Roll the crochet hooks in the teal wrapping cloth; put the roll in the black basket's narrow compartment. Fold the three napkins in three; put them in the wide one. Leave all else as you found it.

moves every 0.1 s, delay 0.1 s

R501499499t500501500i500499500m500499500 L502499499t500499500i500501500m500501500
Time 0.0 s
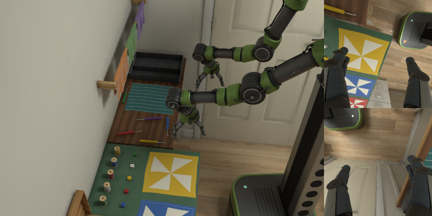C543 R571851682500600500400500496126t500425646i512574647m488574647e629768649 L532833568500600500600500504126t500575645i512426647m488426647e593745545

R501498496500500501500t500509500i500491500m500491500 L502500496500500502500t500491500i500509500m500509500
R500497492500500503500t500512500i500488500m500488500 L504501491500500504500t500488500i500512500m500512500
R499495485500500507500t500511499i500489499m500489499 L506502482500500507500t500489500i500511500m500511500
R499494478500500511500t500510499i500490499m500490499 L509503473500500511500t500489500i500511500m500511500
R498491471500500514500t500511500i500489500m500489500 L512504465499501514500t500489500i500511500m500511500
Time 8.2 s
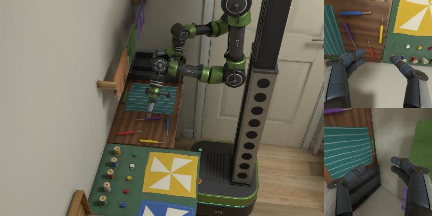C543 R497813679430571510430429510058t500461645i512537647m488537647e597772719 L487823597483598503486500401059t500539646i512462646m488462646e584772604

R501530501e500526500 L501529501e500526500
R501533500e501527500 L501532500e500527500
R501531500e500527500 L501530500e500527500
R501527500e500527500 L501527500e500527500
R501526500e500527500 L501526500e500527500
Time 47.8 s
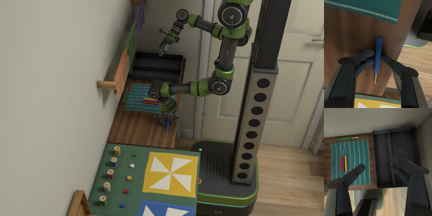C543 R502823727451587507514500599058t500461645i512537647m488537647e610782705 L509873628496600500600504496014t500517646i512485647m488486647e571785606

Li500506500m500503500
Lt500498499i500502499m500502499
Lt500494498i500504498m500505498
Lt500490496i500506497m500508497
Lt500488495i500509496m500510496
hold
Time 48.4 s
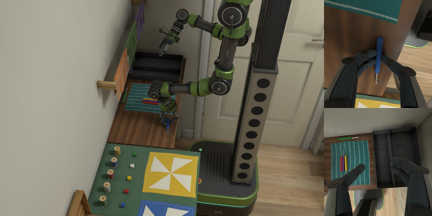C543 R501823727451587507514500599058t500461645i512537647m488537647e610782705 L509873628496600500600504496008t500514645i512488647m488489647e571785606

hold
hold
L500495500501501502500
L500490500501502504500
L498484501501505507500
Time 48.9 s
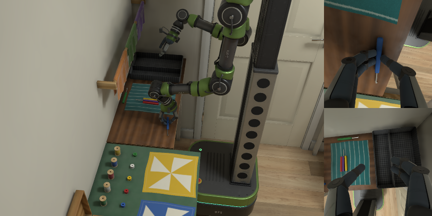C543 R501823727451587507514500599058t500461645i512537647m488537647e610782705 L509872628495600501600505496008t500513645i512489647m488489647e572785605

L496480503500508509500
L494481507499512509500
L492484511498516508500
L490488515497519506500
L489491518497520504500
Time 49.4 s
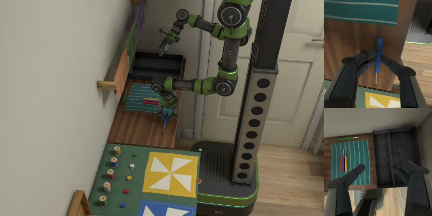C543 R502823727450587507514500599058t500461645i512537647m488537647e610782705 L506865631484599502596516478008t500513645i512489647m488489647e576785604

L487493519497521503500
L487494519496521503500
L488494519496521503500
L488495519496521503500
L488494519497521503500
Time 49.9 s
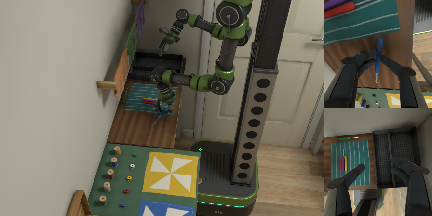C543 R501823727451587507514500599058t500461645i512537647m488537647e610782705 L500862639480598502585518450008t500513645i512489647m488489647e571785607

L488494519496521503500
L488495519496521503500
L489496519496521502500
L490497520497521501500
L490498521497521499500
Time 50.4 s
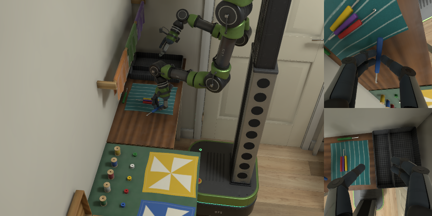C543 R501823727451587507514500599058t500461645i512537647m488537647e610782705 L495861647478597503565517426008t500513645i512489647m488489647e566784610

L491499521497521497500
L491500521497521496500
L492501521497521496500
L492501521497521496500
L492501522497521496500
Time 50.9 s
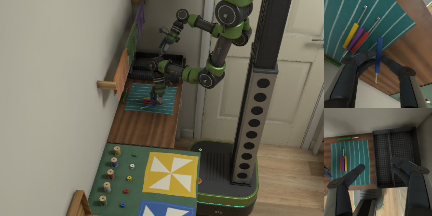C543 R501823727451587507514500599058t500461645i512537647m488537647e610782705 L492861656484599505541511410008t500513645i512489647m488489647e559783617

L493501522496521496500
L493500522496521496500
L492500522497521496500
L492500521497521496500
L492501521497521496500
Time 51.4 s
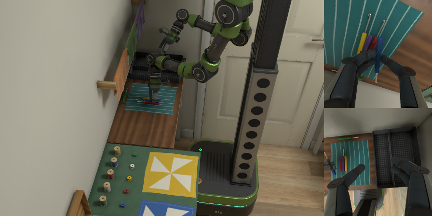C543 R502823727450587507514500599058t500461645i512537647m488537647e610782705 L488862665491600503513505401008t500513645i512489647m488489647e552780625

L493503521497520497500
L493505521497518497500
L496510519498515497500
L497513516498511498500
L499514512
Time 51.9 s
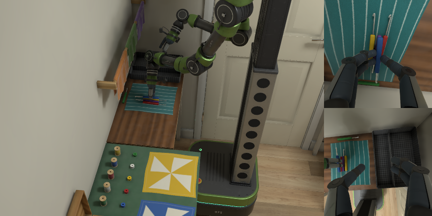C543 R502823727450587507514500599058t500461645i512537647m488537647e610782705 L486865673497600501489501401008t500513645i512489647m488489647e546776633

L500513508
hold
L502504501
hold
hold
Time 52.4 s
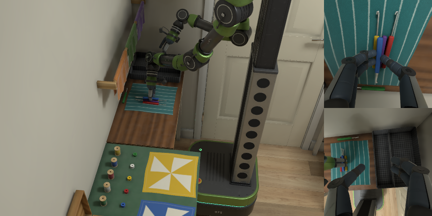C543 R502823727450587507514500599058t500461645i512537647m488537647e610782705 L486868675497600500487500401008t500513645i512489647m488489647e544774637

hold
L500501499
L500503499
hold
hold
hold
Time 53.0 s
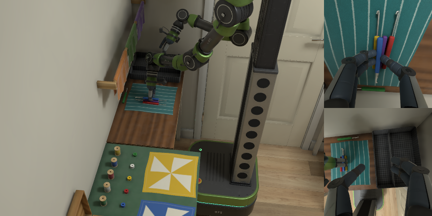C543 R502823727451587507514500599058t500461645i512537647m488537647e610782705 L486869675497600500487500401008t500513645i512489647m488489647e543773637

L501500500
hold
hold
Lt500490496i500508497m500510495
hold
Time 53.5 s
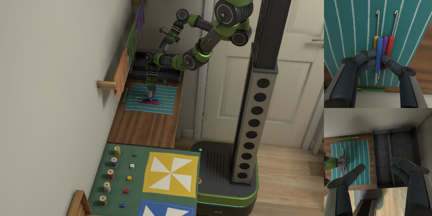C543 R502823727450587507514500599058t500461645i512537647m488537647e610782705 L486870676497600500487500401008t500513645i512489646m488489647e543773638

hold
Lt500495498i500504498m500505498
Lt500499500i500501500m500500501
Lt500501500i500499500m500499500
Lt500503500i500497500m500498500
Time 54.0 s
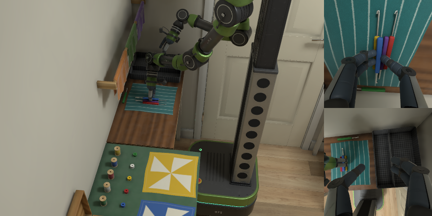C543 R502823727450587507514500599058t500461645i512537647m488537647e610782705 L486870676497600500487500401010t500514645i512488647m488488647e543773638

Lt500504500i500496500m500497500
Lt500508500i500492500m500491500
Lt500511500i500492500m500490500
Lt500510500m500493499
Lt500503500
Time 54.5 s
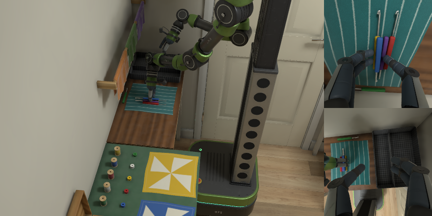C543 R502823727450587507514500599058t500461645i512537647m488537647e610782705 L486870676497600500487500401028t500524645i512479647m488479647e543773638

Lt500499500
Li500499500
hold
Lt500499500
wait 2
L500494498501499501500t500507500i500492500m500492500
L500488496501497502500
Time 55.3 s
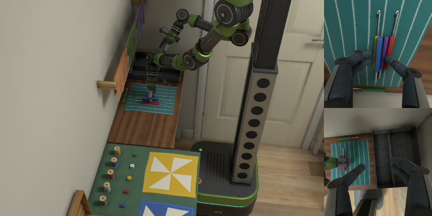C543 R502823727450587507514500599058t500461645i512537647m488537647e610782705 L486869676496600501487500401033t500526645i512476647m488476646e543773637

L500482494501494504500
L500478492502491505500
L499478492503488506500
L499480491505485506500
L498485493506483505500
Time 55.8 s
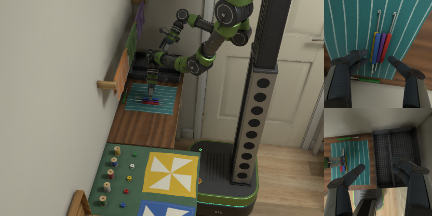C543 R502823727450587507514500599058t500461645i512537647m488537647e610782705 L485861673489599503500503400045t500531645i512469647m488469646e549777631

L497491493507481505500
L496495494507480504500
L496497494507479504500
L496497495508479504500
L496498495508479504500
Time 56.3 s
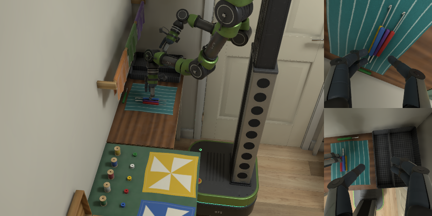C543 R502823727451587507514500599058t500461645i512537647m488537647e610782705 L483859671481598509527514405045t500531645i512469647m488469646e550779626

L496498494508479505500
L496498495508479505500
L496498495508479505500
L496498495508479504500
L496498495508480504500
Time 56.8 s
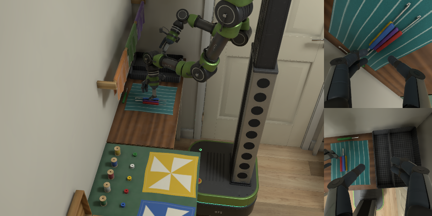C543 R502823727450587507514500599058t500461645i512537647m488537647e610782705 L481858669472595513553527419045t500531645i512469647m488469646e552780623

L496498495508480504500
L496498494508479504500
L497498495508479504500
L496498495508479504500
L496498495508479505500
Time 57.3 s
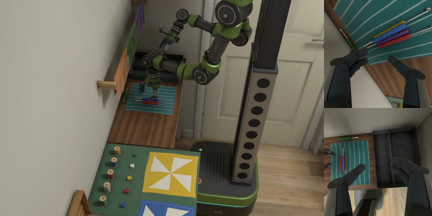C543 R502823727450587507514500599058t500461645i512537647m488537647e610782705 L479858667462592514571538441045t500531645i512469647m488469646e555782619

L496498495508479505500
L497498495508479505500
L496498496508480504500
L496499496508480504500
L495499497509480504500
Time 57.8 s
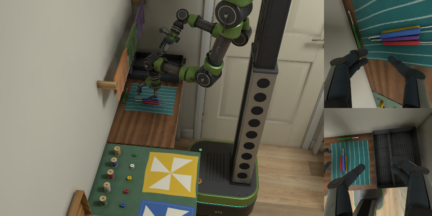C543 R502823727450587507514500599058t500461645i512537647m488537647e610782705 L476857666453588511582548469045t500531645i512469647m488469646e557783616

L494499498509480504500
L493499500510480504500
L493499502512481503500
L492500504513482503500
L491500506514483503500
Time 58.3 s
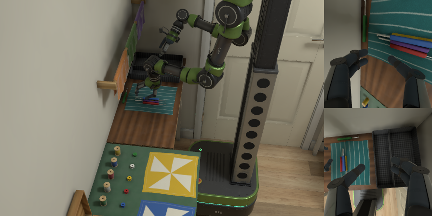C543 R502823727450587507514500599058t500461645i512537647m488537647e610782705 L473857666446584509584554500045t500531645i512469647m488469646e559783614

L490501507514483503500
L490501508515483503500
L490501508515483503500
L490501508515483502500
L490501508515483502500
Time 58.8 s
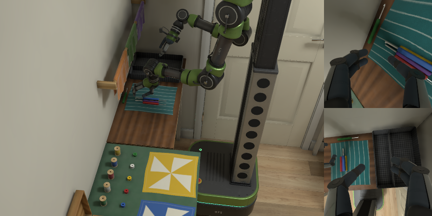C543 R502823727450587507514500599058t500461645i512537647m488537647e610782705 L469857669440579512578554531045t500531645i512469647m488469646e560783613

L490500508515483503500
L490500508515483503500
L490501508515483503500
L490501508515483503500
L490501508515483503500
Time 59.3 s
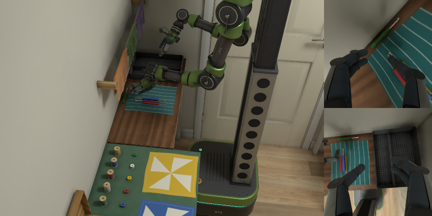C543 R502823727450587507514500599058t500461645i512537647m488537647e610782705 L464858673435575513565547560045t500531645i512469647m488469646e560783613

L490501509515483503500
L490501509515483503500
L489501509515484503500
L487503509515484503500
L484505509515484503500
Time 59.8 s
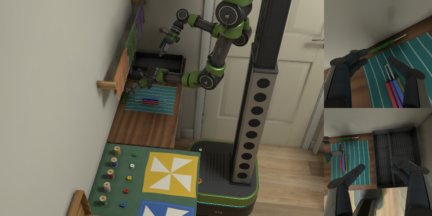C543 R502823727450587507514500599058t500461645i512537647m488537647e610782705 L459859677429570512547534582045t500531645i512469647m488469646e559783614

L481508509515484503500
L479511508514486503500
L478512508512487503500
L481511505509490502500
L485509504506493501500
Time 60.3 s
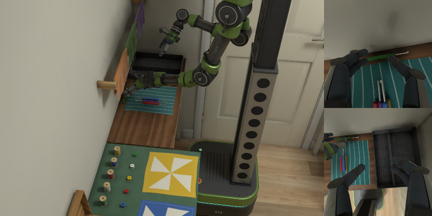C543 R501823727451587507514500599058t500461645i512537647m488537647e610782705 L450863681425565510528518594045t500531645i512469647m488469646e551781619

L491505501
L496502500502498501500
L499500499
hold
L500499500500500500500
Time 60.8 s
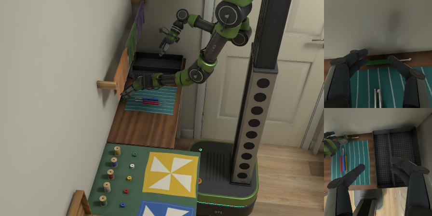C543 R502823727450587507514500599058t500461645i512537647m488537647e610782705 L448865681424564509525516596045t500531645i512469647m488469646e548780621

hold
hold
hold
L501500500
L500502500
L500504499
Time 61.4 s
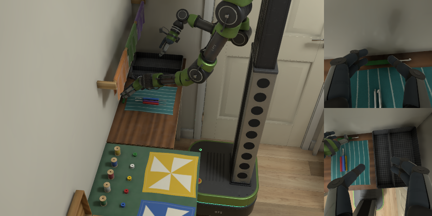C543 R502823727450587507514500599058t500461645i512537647m488537647e610782705 L448865681424564509525516596045t500531645i512469647m488469646e548779621

L499506499
L499506500
L499507500
L500505500
L500504499
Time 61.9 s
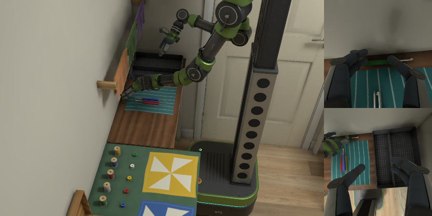C543 R502823727450587507514500599058t500461645i512537647m488537647e610782705 L447868681424564509525516596045t500531645i512469647m488469646e545778623

hold
L501502499
L501502500
L501503500
L501503500
